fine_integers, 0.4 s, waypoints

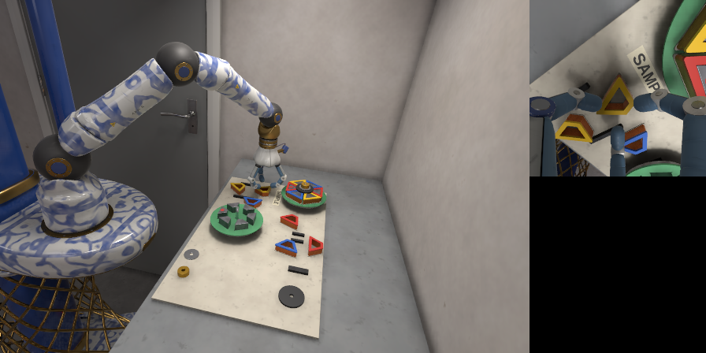R 466 370 41, 0 0 -100, 47 -88 0, 42, tips 0 -29 133, 25 14 133, -25 14 132. Base. Camera 624 -524 561, -15 87 -47, 97 21 8
46630,36954,4145,30463,7585,-33,4165,0,-2871,13281,2493,1438,13275,-2511,1447,13238,0,0,0

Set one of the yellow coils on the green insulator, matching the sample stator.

46792,36967,2450,30506,7389,-42,4261,0,-2846,13275,2516,1475,13300,-2543,1477,13253,-9,-21,-1
